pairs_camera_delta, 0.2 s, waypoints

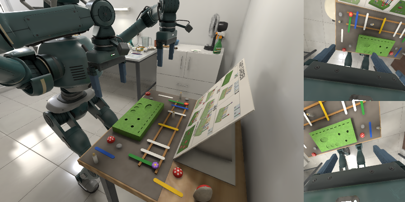R -135 -52 479, 0 84 54, -48 47 -74, 110. L 63 -186 641, 0 84 54, -48 47 -74, 110. Base. Camera 432, 0 -84 -54

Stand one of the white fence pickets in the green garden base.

R: position x=+0 y=+0 z=+0 rotation rx=+0.0 ry=+0.0 rz=+0.0 | L: position x=+0 y=+0 z=+0 | base forward=+27 left=-26 turn_left=+2.8
